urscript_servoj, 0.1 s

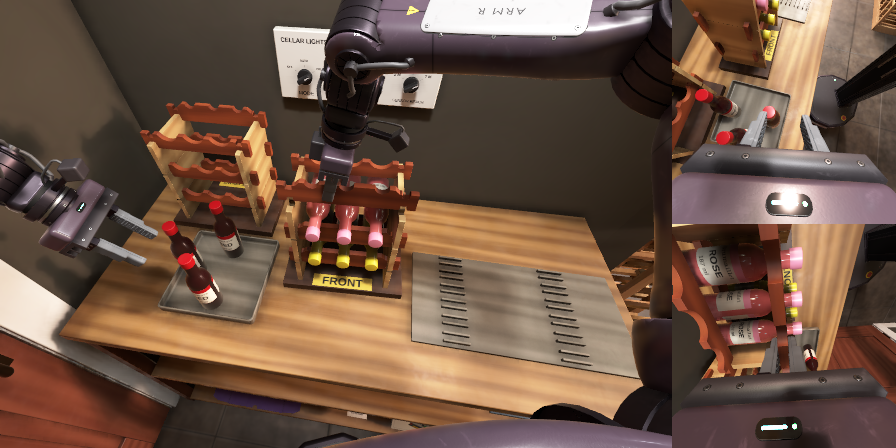R joints 116 28 -113 91 -69 24 83, 541 -90 321, 6 17 -98, -95 32 0, 11. L joints 112 56 -121 86 -63 47 25, 513 248 284, -11 -58 -81, -98 19 0, 48. Torso joints 821. Base. Head -12 50. Camera 132 -15 727, 62 -14 -77, -21 -98 0
servoj([2.0251, 0.4887, -1.9641, 1.5826, -1.2023, 0.4218, 1.4530]) # right
rq_move(229) # right
servoj([1.9508, 0.9747, -2.1141, 1.4960, -1.1010, 0.8151, 0.4277]) # left
rq_move(145) # left
set_torso([0.821])
set_base([0.000, 0.000, 0.0000])
set_head([-0.2112, 0.8737])

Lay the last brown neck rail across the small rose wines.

servoj([2.0145, 0.4906, -1.9669, 1.5842, -1.1953, 0.4116, 1.4525]) # right
rq_move(255) # right
set_base([0.000, 0.000, -0.0001])
set_head([-0.2089, 0.8737])
